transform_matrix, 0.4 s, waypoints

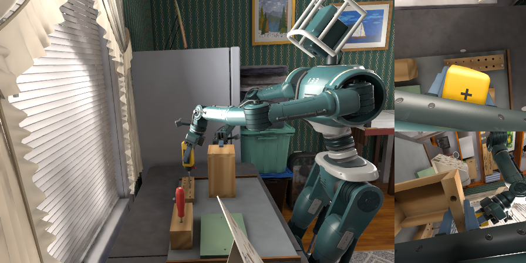R 446 -168 956, 9 100 0, 0 0 100, 15. L 602 -55 958, 36 -11 -93, -31 -95 0, 42. Base. Camera 555 1122 1351, 0 -97 -23, -100 1 -4
right matrix: -0.996 0.001 0.094 0.446 0.094 -0.001 0.996 -0.168 0.001 1.000 0.001 0.956; gripper: 0.015
left matrix: 0.881 -0.311 0.356 0.602 -0.290 -0.950 -0.114 -0.055 0.373 -0.003 -0.928 0.958; gripper: 0.042
base: 0.000 0.000 0.000

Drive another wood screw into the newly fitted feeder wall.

right matrix: -0.995 0.002 0.095 0.447 0.095 -0.004 0.995 -0.168 0.003 1.000 0.004 0.955; gripper: 0.000
left matrix: 0.881 -0.311 0.356 0.601 -0.290 -0.950 -0.114 -0.055 0.374 -0.002 -0.928 0.956; gripper: 0.032
